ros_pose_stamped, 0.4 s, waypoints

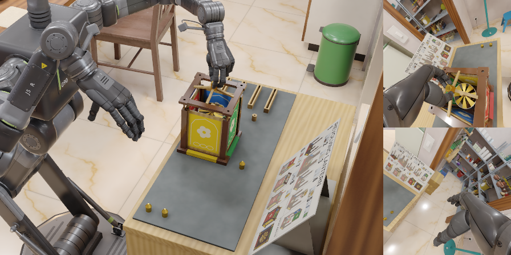R 416 -360 1366, 0 0 -100, 100 0 0, 96, tips 15 -12 123, 21 106 124, 4 106 125, -13 107 122, -28 104 102. L 467 223 1115, 0 -2 -100, -65 76 -1, 15, tips 15 -32 123, 24 -64 125, 6 -62 125, -10 -42 58, -22 -41 52. Base. Camera 867 -1164 2119, -25 73 -64, 94 35 3
right_pose: {position: {x: 0.4157, y: -0.3599, z: 1.3657}, orientation: {x: -0.707, y: -0.707, z: 0.001, w: 0.001}}
right_gripper: {position: 0.0960}
right_thumb: {thumb_x: 0.0149, thumb_y: -0.0120, thumb_z: 0.1231}
right_index: {index_x: 0.0211, index_y: 0.1056, index_z: 0.1242}
right_middle: {middle_x: 0.0039, middle_y: 0.1063, middle_z: 0.1253}
right_ring: {ring_x: -0.0125, ring_y: 0.1067, ring_z: 0.1216}
right_little: {little_x: -0.0282, little_y: 0.1043, little_z: 0.1022}
left_pose: {position: {x: 0.4673, y: 0.2231, z: 1.1148}, orientation: {x: 0.348, y: -0.937, z: 0.008, w: 0.005}}
left_gripper: {position: 0.0154}
left_thumb: {thumb_x: 0.0152, thumb_y: -0.0325, thumb_z: 0.1235}
left_index: {index_x: 0.0239, index_y: -0.0636, index_z: 0.1253}
left_middle: {middle_x: 0.0063, middle_y: -0.0621, middle_z: 0.1248}
left_ring: {ring_x: -0.0102, ring_y: -0.0420, ring_z: 0.0576}
left_little: {little_x: -0.0220, little_y: -0.0410, little_z: 0.0525}
base: {forward: 0.0000, left: 0.0000, turn_left: 0.000}

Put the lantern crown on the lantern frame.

right_pose: {position: {x: 0.4155, y: -0.3600, z: 1.3657}, orientation: {x: -0.707, y: -0.707, z: 0.001, w: 0.001}}
left_pose: {position: {x: 0.4672, y: 0.2229, z: 1.1053}, orientation: {x: 0.344, y: -0.939, z: 0.018, w: -0.001}}
left_gripper: {position: 0.0007}
left_thumb: {thumb_x: 0.0158, thumb_y: -0.0384, thumb_z: 0.1217}
left_index: {index_x: 0.0234, index_y: -0.0610, index_z: 0.1245}
left_middle: {middle_x: 0.0062, middle_y: -0.0599, middle_z: 0.1238}
left_ring: {ring_x: -0.0103, ring_y: -0.0421, ring_z: 0.0580}
left_little: {little_x: -0.0215, little_y: -0.0411, little_z: 0.0528}
base: {forward: 0.0001, left: 0.0000, turn_left: 0.000}
